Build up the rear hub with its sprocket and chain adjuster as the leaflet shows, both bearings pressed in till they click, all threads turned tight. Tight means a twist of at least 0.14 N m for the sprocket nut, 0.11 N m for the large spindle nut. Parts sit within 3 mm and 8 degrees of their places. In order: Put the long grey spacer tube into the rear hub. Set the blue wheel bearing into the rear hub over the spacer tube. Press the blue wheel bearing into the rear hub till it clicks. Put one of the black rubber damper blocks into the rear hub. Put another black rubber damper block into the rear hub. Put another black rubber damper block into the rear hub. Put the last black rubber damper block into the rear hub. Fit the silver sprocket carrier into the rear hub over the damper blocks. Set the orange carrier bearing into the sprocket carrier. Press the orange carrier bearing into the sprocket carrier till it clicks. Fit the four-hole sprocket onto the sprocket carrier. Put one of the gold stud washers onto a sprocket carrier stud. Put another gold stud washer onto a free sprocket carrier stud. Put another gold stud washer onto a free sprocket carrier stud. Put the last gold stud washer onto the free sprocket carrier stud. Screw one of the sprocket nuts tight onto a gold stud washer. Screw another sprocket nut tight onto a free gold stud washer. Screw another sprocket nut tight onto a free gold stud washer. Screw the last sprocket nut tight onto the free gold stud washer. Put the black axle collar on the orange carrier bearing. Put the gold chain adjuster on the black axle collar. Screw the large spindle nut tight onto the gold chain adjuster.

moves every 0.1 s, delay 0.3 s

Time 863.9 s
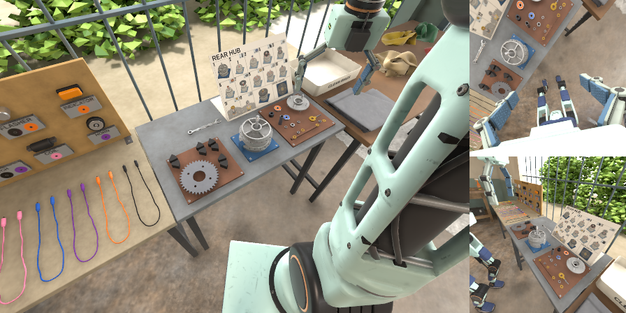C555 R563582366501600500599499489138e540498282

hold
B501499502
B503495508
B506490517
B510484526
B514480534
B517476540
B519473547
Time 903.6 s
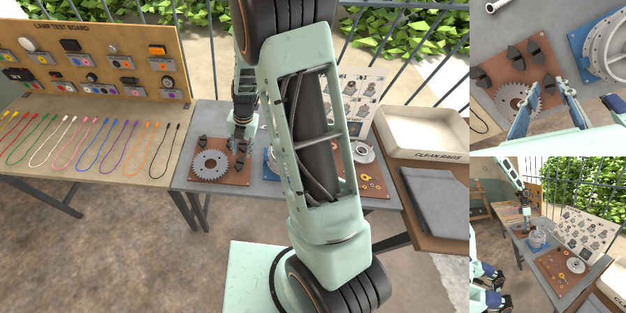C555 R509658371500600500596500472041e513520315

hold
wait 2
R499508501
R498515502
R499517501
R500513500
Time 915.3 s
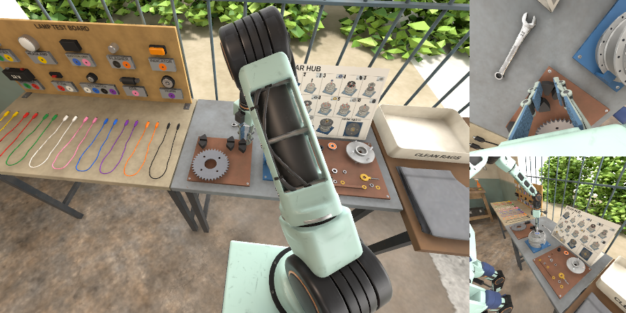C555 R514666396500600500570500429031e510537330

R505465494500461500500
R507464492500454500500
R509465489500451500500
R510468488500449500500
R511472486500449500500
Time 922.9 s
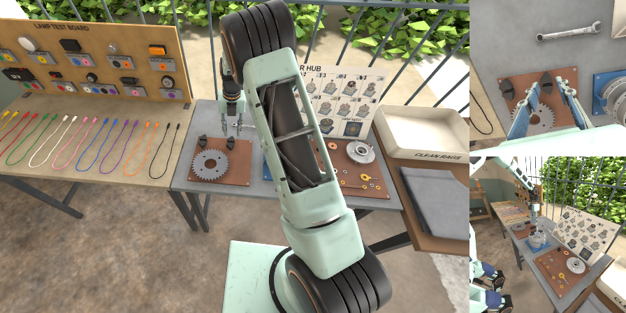C555 R499658398500600500600500494042e509536328

hold
hold
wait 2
R500509500
R500516500
R500517500
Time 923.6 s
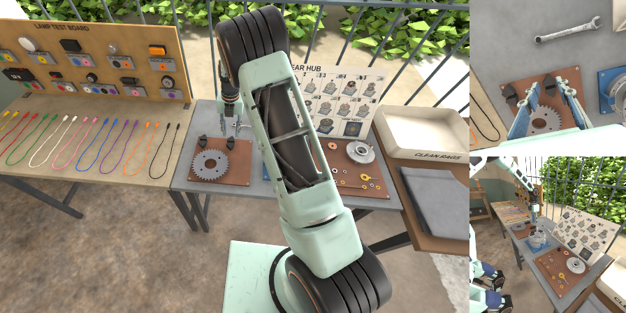C555 R499659399500600500600500491042e508536328

R500513500
R500507500
hold
hold
R500500500500500500490
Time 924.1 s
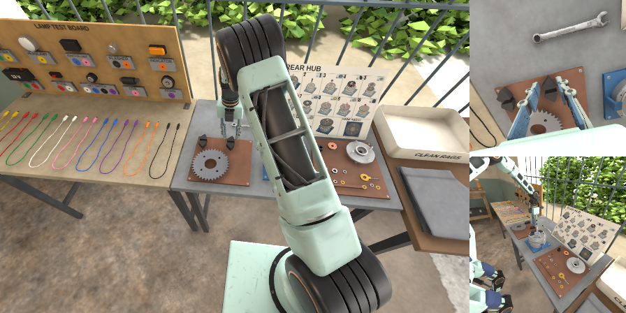C555 R499665399500600500600500491042e508540330

hold
hold
hold
hold
hold
R500489500500501500500
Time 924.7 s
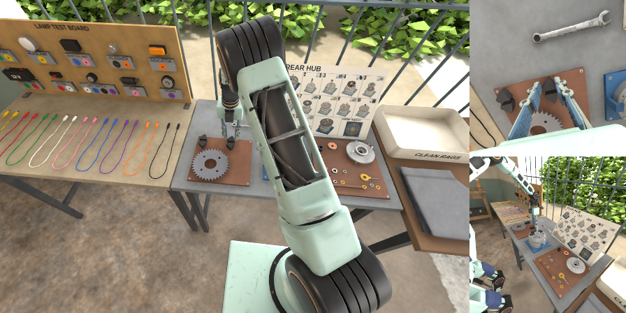C555 R499666399500600500600500491034e508540331

R502475499500503500500
R507460496500506500500
R513452492500510500500
R523449488500513500500
R532451483499514500500
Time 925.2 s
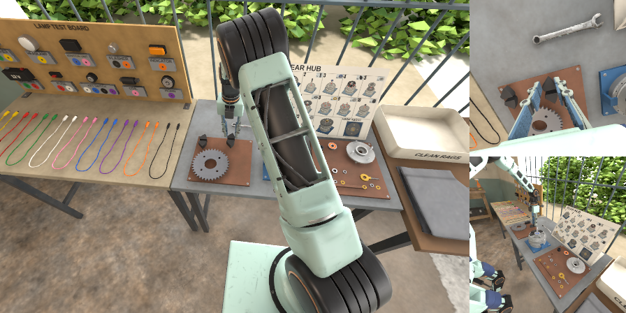C555 R499659398500600500599500488033e508537329

R540457479499516500500e514468473
R545464476499517500500
R548470474499518500500
R551475473499518500500
R553481472499517499500
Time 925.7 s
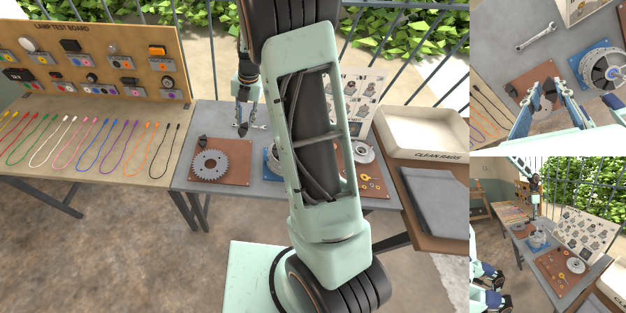C555 R515634390500600501593500462033e515519316

R554485471499517499500
R555490471499516500500
R554497472499514500500
R548509475499512499500
R539520479499510499500
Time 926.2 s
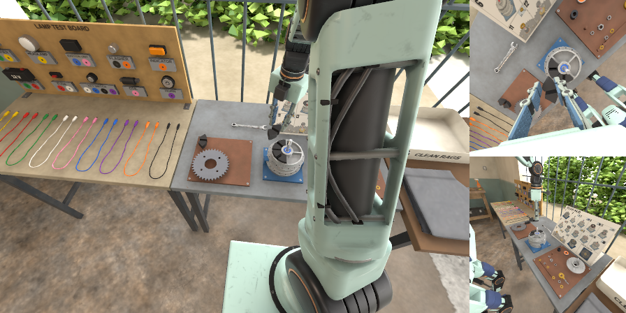C555 R546622373499600501574501433033e528506300

R522531488
R507538496
R500534500500500499500
R499524501
R500512500
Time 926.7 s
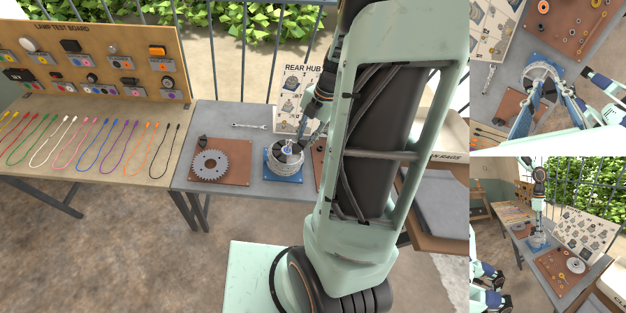C555 R563632364500600500563500423033e533506301

R500504500
hold
hold
hold
hold
hold
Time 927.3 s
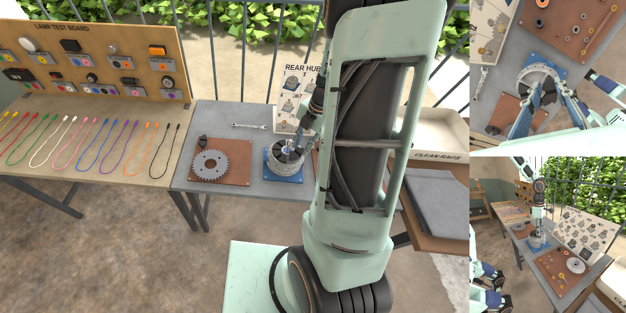C555 R563641364500600500564500423033e533509308

hold
R500502499
R499504499
R499505499
R500505500
R500505500
R500505500
R500506500
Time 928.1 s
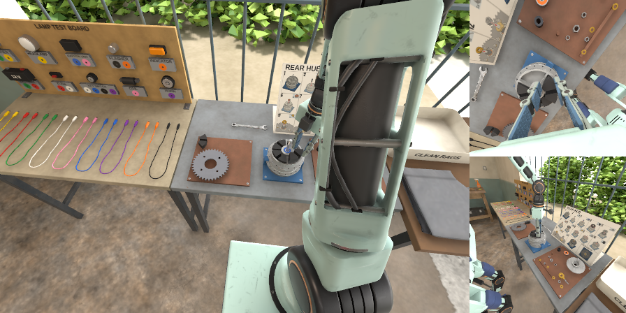C555 R563642364500600500564500423033e533510308

R500506500
R500505500
hold
hold
hold
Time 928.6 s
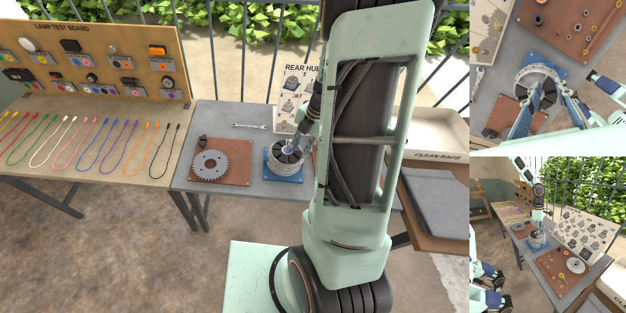C555 R563646364500600500564500423033e533511311

R500500500500500500506
hold
hold
hold
hold
hold
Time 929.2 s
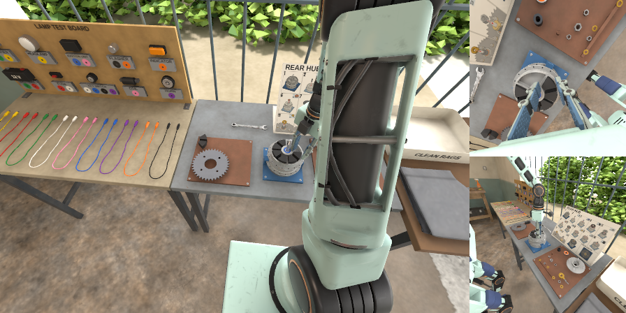C555 R563646364500600500564500423040e533511311

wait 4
R500488500e496496493
R500475500e495491485
R500464500
R497460501500499500503
R481467507499496500500
R462478515499493500500
R448492521499490500500
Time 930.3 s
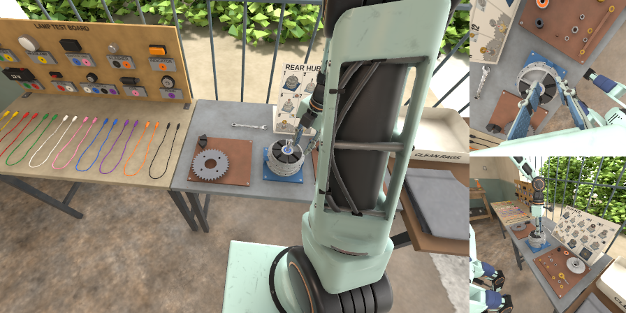C555 R563634364500600501564500423040e532506302

R443503523500488500500
R441510523500487500500
R441513523500486500500
R441514523500485501500
R442516523501484501500
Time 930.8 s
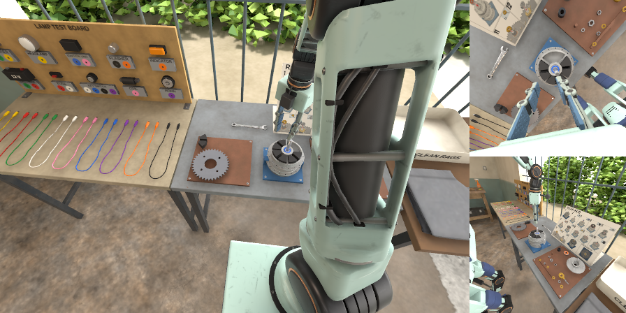C555 R542627372500600500574500433043e526507301

R443518522501484501500e475521518
R443519522501484501500
R444520522501485501500
R445522522501485501500
R445524522501486501500
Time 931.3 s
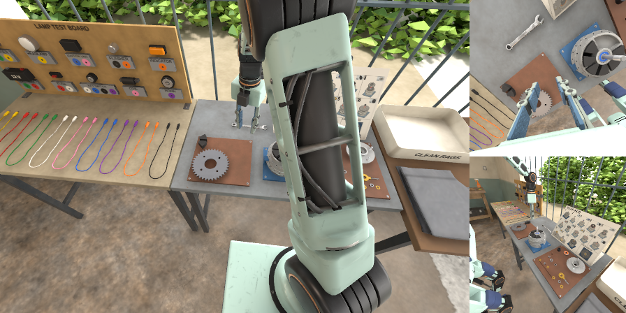C555 R507636386501600499591499459043e510519313

R446527521501487501500
R452528520501489500500
R461528517501491500500
R474525511501494501500
R486520506501496501500
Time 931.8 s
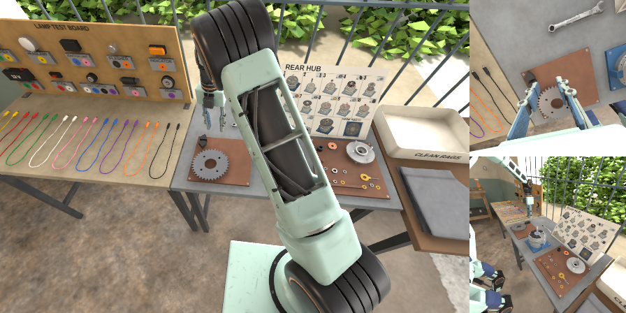C555 R478649397501600500599499484043e498538324

R496511503
R499503501
hold
hold
hold
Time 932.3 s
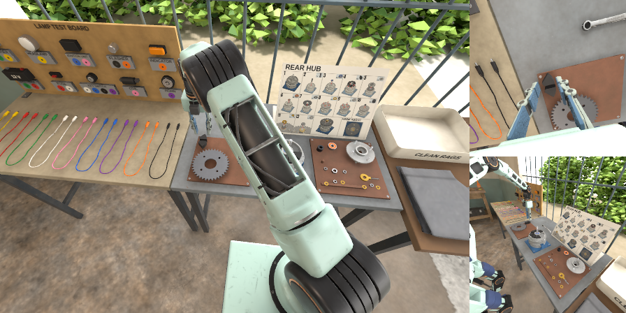C555 R468659401501600500600499493043e495548328

hold
hold
R500508501
R500516501
R500518501
R499513501
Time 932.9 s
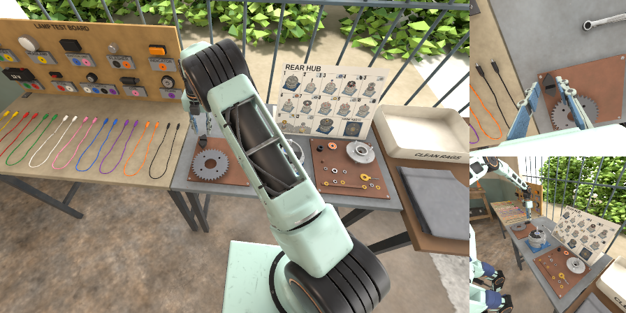C555 R468660402500600500600500493043e495548328

R500507500
hold
hold
R500500500500500500490
hold
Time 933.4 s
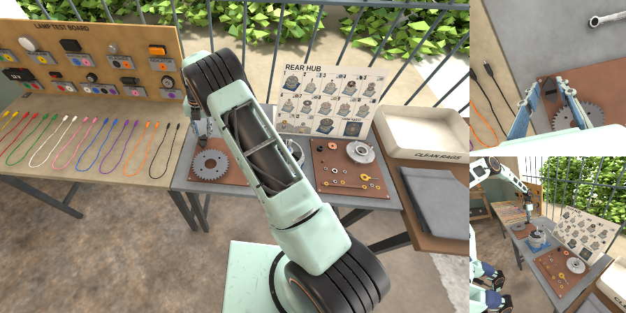C555 R468666402500600500600500493043e494552330

hold
hold
R500500500500500500497
hold
hold
R501488499
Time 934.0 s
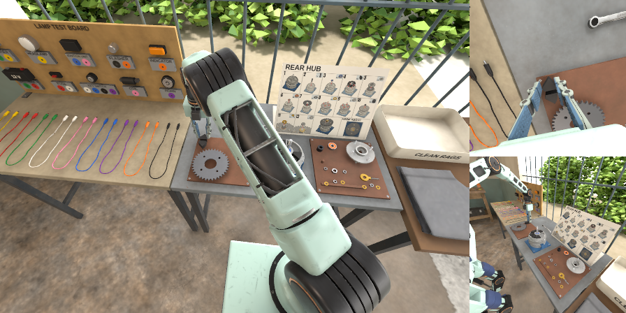C555 R468666402500600500600500493033e494552330

R504475499500498500500
R513463497500495500500
R524459493500492500500
R536457491500489500500
R545460488499488500500
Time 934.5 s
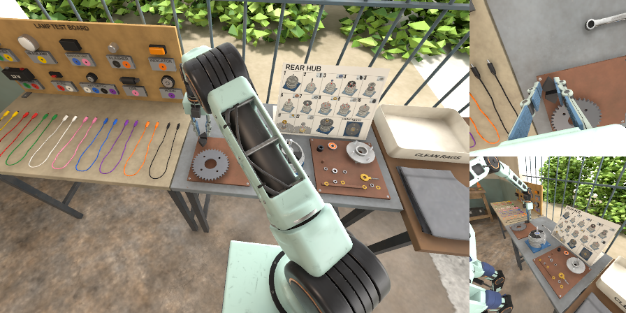C555 R468661401500600501600500494033e495548329

R551465487499487500500
R553470486499486500500e528467483
R555474485499485499500
R556477485500485499500
R557480485500485500500
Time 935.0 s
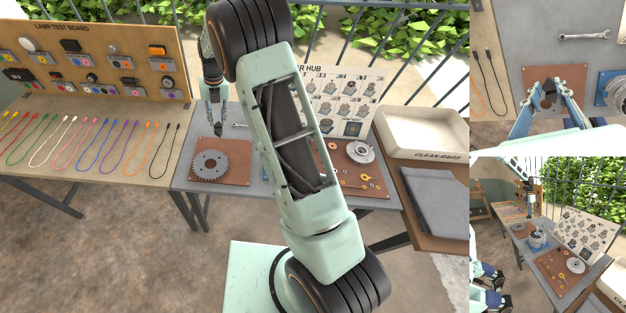C555 R491638396499600501599500516033e511524319

R558482485499485500500
R559484485499485499500
R560487485499486499500
R559490485500487499500
R558494485500488499500
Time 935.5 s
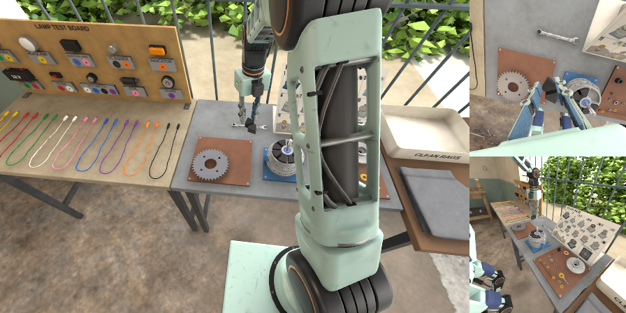C555 R522627387499600501590500543033e528511310

R553504486499490500500
R543516489499493500500
R525529494500496499500
R508536499
R500533500
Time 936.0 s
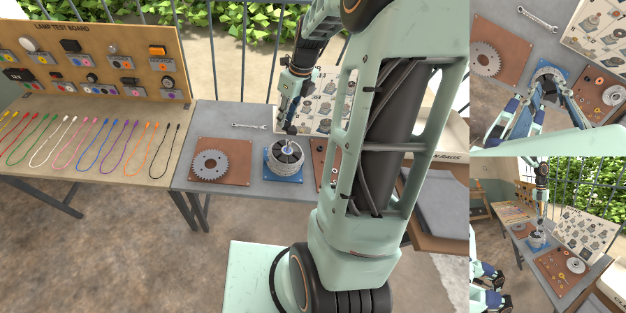C555 R552625380499600500579501561033e540508306

R499524501
R500512500
R499503500500500500500
hold
R500500500
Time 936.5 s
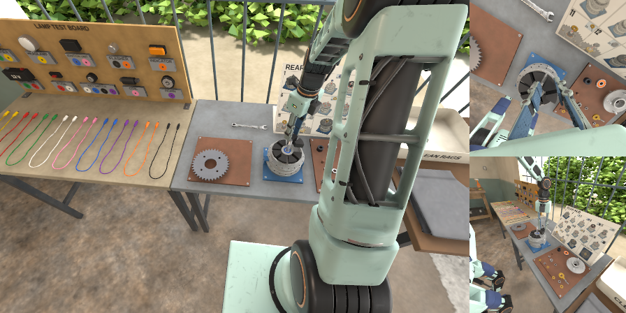C555 R556639379500600500577500563033e542512312

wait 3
R500500499
R501502498
R501504498
R500505499
R500505499
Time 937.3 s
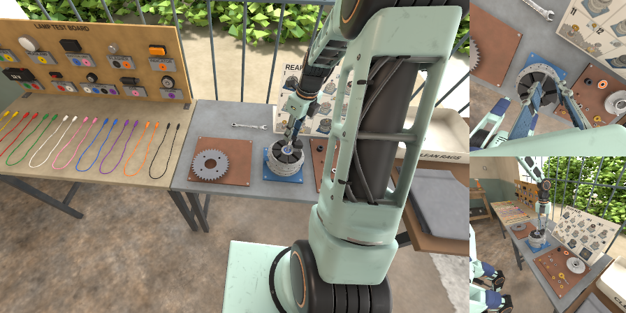C555 R556640378500600500577500563033e542513313

R500505499
R500506500
R500506501
R500505501
R500504500
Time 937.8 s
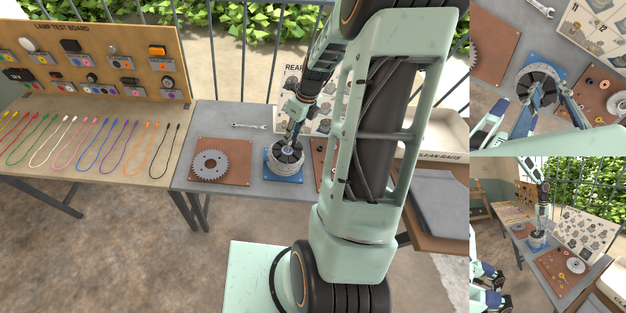C555 R557643378500600500577500563033e542514314

hold
hold
hold
R500500500500500500506
hold
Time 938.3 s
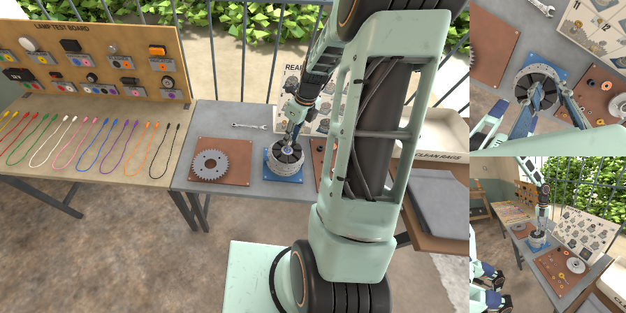C555 R556646378500600500577500563033e542515315

hold
hold
hold
hold
hold
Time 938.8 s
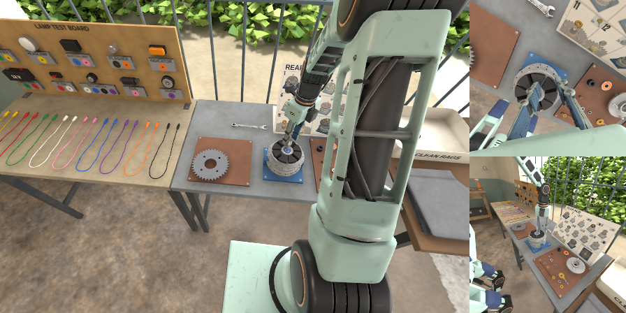C555 R556646378500600500577500563039e542515315

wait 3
R500488500
R500474500
R501462500e494487481
R505460500500499500522
R523472501500497500500
R546488501499496500500
R560504502499494500500
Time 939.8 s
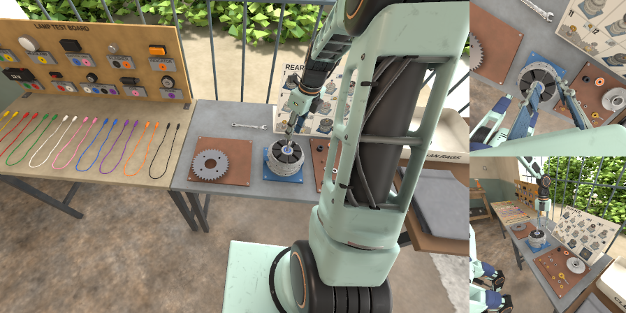C555 R557633378500600501577500563039e541511310

R564513502500493500500
R563518502500492500500
R563520502500491500500
R562522502501491500500
R563524501501491499500
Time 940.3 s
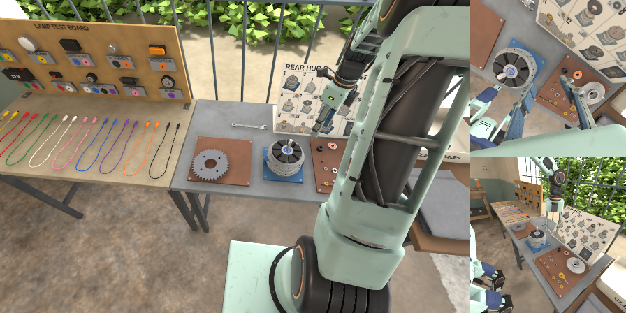C555 R587633379500600500569501572061e555514313

R562525502501492499500
R559526502501492499500
R555526502501493499500
R547526502501495499500
R533522501501497499500
